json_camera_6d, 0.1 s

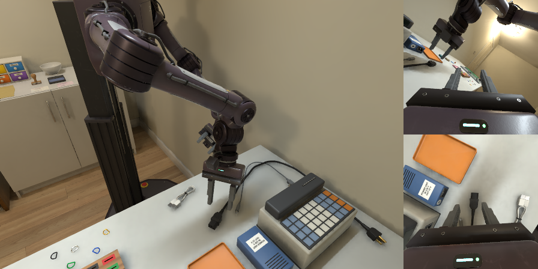R 53 197 680, -9 97 21, -92 -16 36, 50. L 13 39 849, -35 29 -89, -70 -71 5, 44. Camera 617, -2 -83 -55
{"right": {"position": [0.053, 0.197, 0.680], "rotation": [-0.382, 0.163, -0.910, -0.920, -0.160, 0.358], "gripper": 0.050}, "left": {"position": [0.013, 0.039, 0.849], "rotation": [0.624, -0.640, -0.448, -0.699, -0.713, 0.046], "gripper": 0.044}}

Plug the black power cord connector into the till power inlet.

{"right": {"position": [0.055, 0.197, 0.692], "rotation": [-0.464, 0.136, -0.875, -0.872, -0.244, 0.425], "gripper": 0.050}, "left": {"position": [0.013, 0.040, 0.855], "rotation": [0.685, -0.640, -0.348, -0.689, -0.725, -0.022], "gripper": 0.044}}
